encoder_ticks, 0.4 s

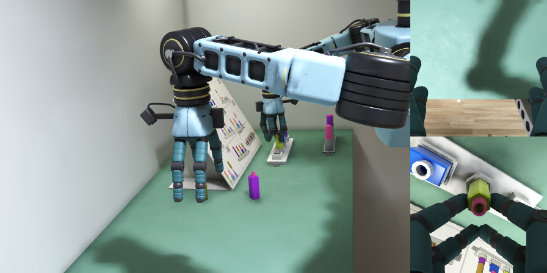R joints 88 83 -103 100 88 -75 -103, 422 -442 63, 0 1 -100, -50 87 1, 16, tips 19 -15 130, 19 17 131, -19 6 128, -19 -6 128. L joints 136 77 -124 105 102 -98 116, 425 393 249, 0 0 -100, 0 -100 0, 112, tips 19 66 131, 19 -66 131, -19 -66 131, -19 66 131. Torso joints 643. Base. Camera 170 1223 582, 27 -92 -29, -96 -25 -8
3045,2994,881,3186,3046,1197,879,16,19,-15,130,19,17,131,-19,6,128,-19,-6,128,3592,2926,639,3239,3207,930,3362,112,19,66,131,19,-66,131,-19,-66,131,-19,66,131,643,0,0,2048

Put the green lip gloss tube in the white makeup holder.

3042,2993,880,3186,3044,1201,879,1,19,-10,129,19,8,129,-19,3,127,-19,-3,127,3592,2926,639,3239,3207,930,3363,112,19,66,131,19,-66,131,-19,-66,131,-19,66,131,643,0,0,2048
